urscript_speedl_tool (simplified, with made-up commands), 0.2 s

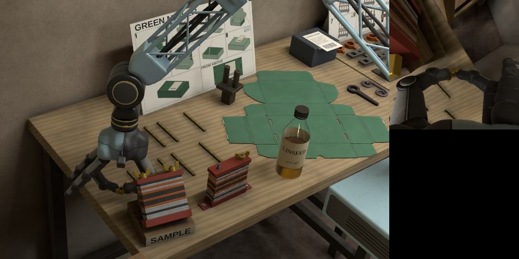R -94 998 1075, -3 99 -13, -100 -3 2, 11, tips 0 -20 157, 30 113 167, 0 14 159, -30 116 164. Base. Camera 1030, 5 60 80, 100 -8 0

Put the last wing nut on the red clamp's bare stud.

speedl(in_tool([0.030, 0.002, -0.218, -0.02, 0.00, 0.12]), a=5)
rq_move(255)
set_thumb([0.000, -0.006, 0.001])
set_index([0.000, 0.000, 0.000])
set_middle([0.000, 0.014, 0.008])
set_ring([0.000, -0.021, 0.015])
set_base([0.000, 0.000, 0.00])
